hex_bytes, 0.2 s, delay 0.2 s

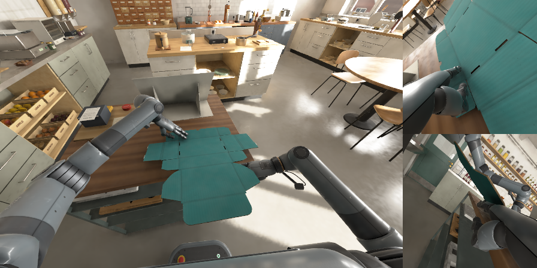R 186 565 255, -43 90 -3, -90 -43 -4, 50, tips 28 82 93, 33 143 96, 6 153 102, -22 142 100. L -192 536 477, -30 95 -7, -92 -30 -25, 55, tips 28 -82 93, 34 -147 92, 6 -160 91, -22 -145 96. Base. Camera 1413, 0 72 69, 100 0 0

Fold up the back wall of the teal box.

8167939017D780E8077BA80080080080080080080080080080A8187E48008008008008008009658008008007FF8158268008008008007D87BE800800800
